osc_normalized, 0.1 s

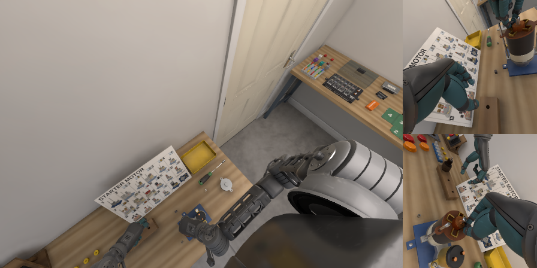R 199 40 193, 10 -12 -99, 85 52 2, 0, tips 16 36 124, 17 56 125, 7 46 63, -11 43 55. L 341 210 173, 0 0 -100, -34 94 0, 38, tips 15 -20 124, 23 -73 125, 6 -73 125, -10 -40 66. Base. Camera 200 -46 1026, 28 -32 -90, -75 -66 0

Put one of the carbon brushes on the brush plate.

[0.000, 0.000, -0.002, 0.000, 0.000, 0.000, 1.00, 0.000, 0.000, 0.000, 0.000, 0.000, 0.000, 0.000, 0.000, 0.000, 0.000, 0.000, 0.000, 0.000, 0.000, 0.000, 0.000, 0.000, 0.000, 0.21, 0.000, 0.000, 0.000, 0.000, 0.000, 0.000, 0.000, 0.000, 0.000, 0.000, 0.000, 0.000, 0.000, 0.000, 0.000]
